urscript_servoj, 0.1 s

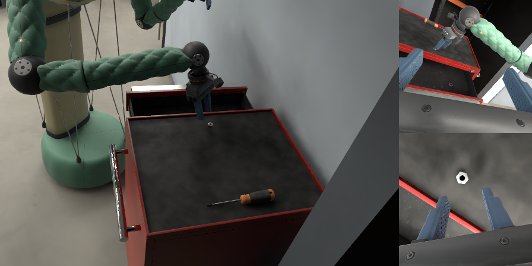R joints 47 40 -50 99 -133 88 42, 853 -255 1006, 32 0 -95, 1 -100 0, 45. L joints 2 17 -5 140 -114 60 -11, 579 89 1214, 53 -84 -7, -81 -53 26, 110. Torso joints 849. Camera 1215 -1139 1768, -28 69 -67, 86 49 14
servoj([0.8173, 0.7064, -0.8685, 1.7300, -2.3252, 1.5385, 0.7388]) # right
rq_move(150) # right
servoj([0.0375, 0.2949, -0.0786, 2.4514, -1.9934, 1.0451, -0.1856]) # left
rq_move(0) # left
set_torso([0.849])

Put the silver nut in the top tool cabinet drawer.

servoj([0.8364, 0.6813, -0.8808, 1.6579, -2.3250, 1.4921, 0.6649]) # right
servoj([0.0367, 0.2953, -0.0781, 2.4530, -1.9930, 1.0450, -0.1855]) # left
